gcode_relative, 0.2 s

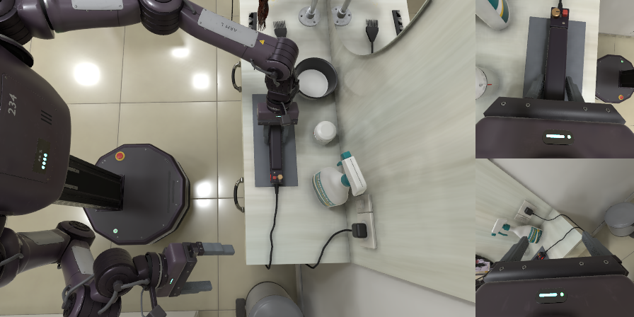R 467 -261 231, 84 -6 -54, -43 -68 -60, 110. L 633 85 25, 0 -50 -86, -100 0 -1, 43. Camera 511 -171 925, 1 21 -98, 100 -2 0

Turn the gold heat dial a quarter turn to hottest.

T1 G91 G1 X0.0 Y-0.3 Z-0.1
T2 G91 G1 X-0.7 Y-0.2 Z-0.1 A0.1 B0.1 C0.2 S83.5
